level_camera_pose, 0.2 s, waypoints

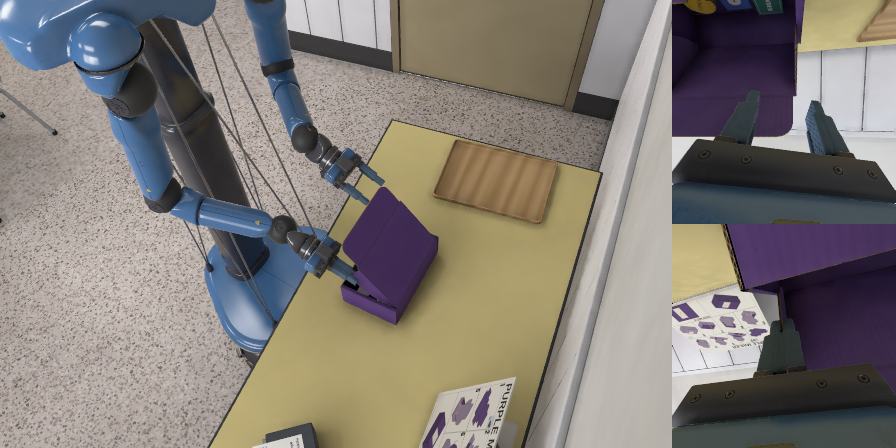R -93 1301 761, 80 31 -51, 55 -5 83, 2. L -37 1221 974, 75 41 -52, 63 -20 75, 56. Base. Camera 2189, -9 81 58, 99 11 0
R477825440580531449555495583002 L491805493575541448563480575056 B500500500

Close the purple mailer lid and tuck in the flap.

R477825440580531449555494583000 L489796491569549446572465560056
